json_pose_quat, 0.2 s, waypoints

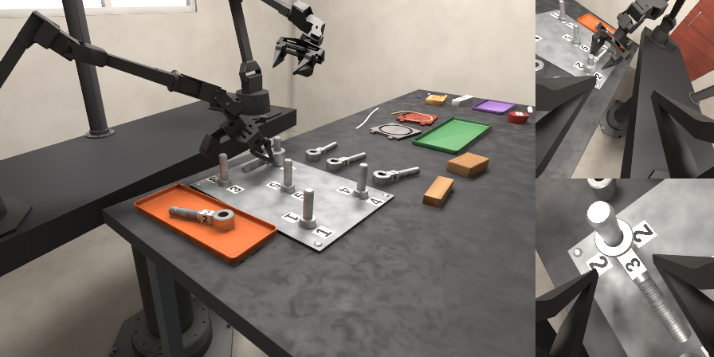R 377 79 34, 31 48 -82, 85 -53 1, 66. L 307 295 215, -5 -88 -47, -98 -5 20, 66. Camera 878 -654 394, -50 75 -43, 83 55 -1
{"right": {"position": [0.377, 0.079, 0.034], "rotation": [0.141, -0.833, -0.465, -0.266], "gripper": 0.066}, "left": {"position": [0.307, 0.295, 0.215], "rotation": [0.411, 0.656, -0.553, 0.309], "gripper": 0.066}}

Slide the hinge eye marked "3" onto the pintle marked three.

{"right": {"position": [0.374, 0.080, 0.027], "rotation": [0.142, -0.832, -0.467, -0.263], "gripper": 0.009}, "left": {"rotation": [0.411, 0.656, -0.552, 0.310]}}
